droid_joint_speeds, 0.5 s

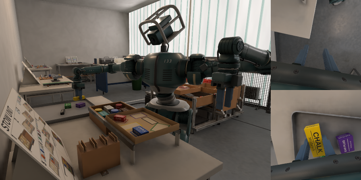R joints 100 123 -100 98 -96 89 -14, 167 -642 833, -1 -1 -100, 17 99 -1, 33. L joints 116 73 -100 107 -78 102 -84, 401 371 984, 0 0 -100, -88 48 0, 40. Torso joints 303. Base. Camera 1072 376 1169, -85 -48 -21, -49 87 -1

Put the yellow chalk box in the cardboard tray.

[0.06, -0.18, 0.22, 0.68, 0.15, 0.31, 0.96, 0.75, 0.00, 0.00, 0.00, 0.00, 0.00, 0.01, 0.00, 0.63, -0.003, 0.000, 0.000, 0.000]
